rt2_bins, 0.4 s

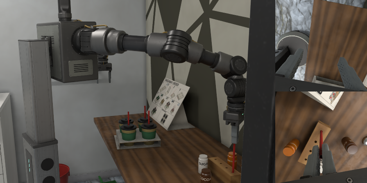R 438 -731 188, 0 0 -100, -91 -41 0, 6. L 415 330 284, 0 0 -100, 93 -36 0, 70. Base. Camera -500 -1474 614, 54 82 -20, 83 -55 -1

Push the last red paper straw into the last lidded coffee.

0 127 145 190 128 128 128 255 128 128 128 128 128 128 93 128 128 128
